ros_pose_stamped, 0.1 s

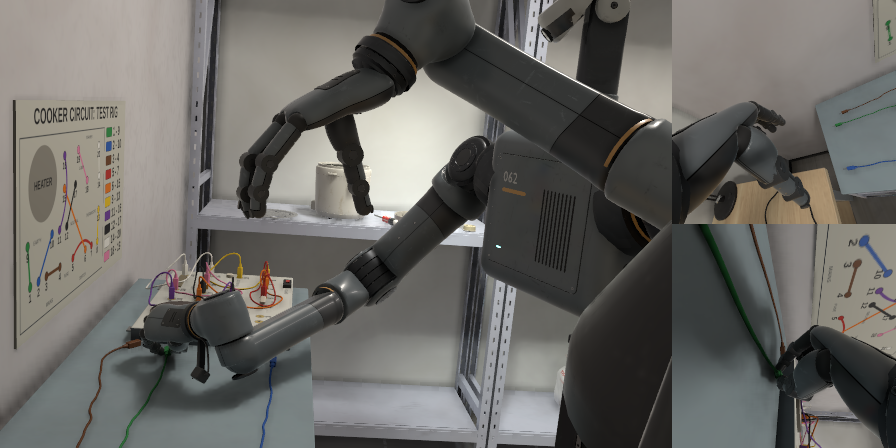R 596 -370 17, -21 -72 -66, 86 -45 22, 0, tips 13 40 122, 24 58 124, 6 44 69, -13 40 61. L 547 184 372, 0 0 -100, -100 0 0, 96, tips 17 13 122, 29 -106 123, 6 -107 125, -18 -107 121. Base. Camera 769 811 468, -37 -91 -17, -93 36 8
right_pose: {position: {x: 0.5963, y: -0.3698, z: 0.0166}, orientation: {x: 0.803, y: 0.431, z: -0.288, w: 0.295}}
right_gripper: {position: 0.0000}
right_thumb: {thumb_x: 0.0132, thumb_y: 0.0396, thumb_z: 0.1220}
right_index: {index_x: 0.0245, index_y: 0.0578, index_z: 0.1244}
right_middle: {middle_x: 0.0056, middle_y: 0.0442, middle_z: 0.0694}
right_ring: {ring_x: -0.0132, ring_y: 0.0402, ring_z: 0.0612}
left_pose: {position: {x: 0.5468, y: 0.1841, z: 0.3721}, orientation: {x: 0.707, y: -0.707, z: 0.000, w: 0.000}}
left_gripper: {position: 0.0960}
left_thumb: {thumb_x: 0.0169, thumb_y: 0.0127, thumb_z: 0.1219}
left_index: {index_x: 0.0291, index_y: -0.1060, index_z: 0.1235}
left_middle: {middle_x: 0.0056, middle_y: -0.1069, middle_z: 0.1246}
left_ring: {ring_x: -0.0180, ring_y: -0.1070, ring_z: 0.1210}
base: {forward: 0.0000, left: 0.0000, turn_left: 0.000}

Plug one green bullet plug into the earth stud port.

right_pose: {position: {x: 0.5953, y: -0.3702, z: 0.0145}, orientation: {x: 0.802, y: 0.432, z: -0.290, w: 0.292}}
right_gripper: {position: 0.0006}
right_thumb: {thumb_x: 0.0203, thumb_y: 0.0576, thumb_z: 0.1150}
right_index: {index_x: 0.0226, index_y: 0.0359, index_z: 0.1139}
right_middle: {middle_x: 0.0056, middle_y: 0.0442, middle_z: 0.0674}
right_ring: {ring_x: -0.0132, ring_y: 0.0402, ring_z: 0.0592}
left_pose: {position: {x: 0.5470, y: 0.1837, z: 0.3722}, orientation: {x: 0.707, y: -0.707, z: 0.000, w: 0.000}}
